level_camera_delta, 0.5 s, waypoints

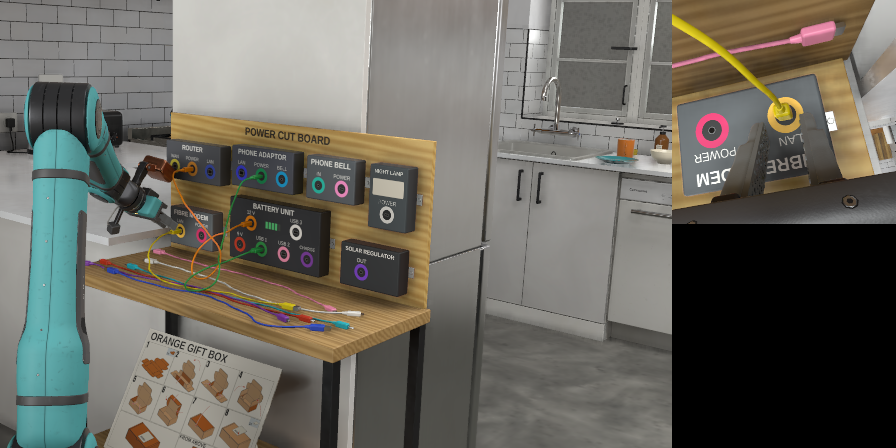R -411 458 2153, 50 57 65, -79 0 61, 27. Camera 545, 1 20 98, 100 -4 0

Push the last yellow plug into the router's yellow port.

R428399390497505502500
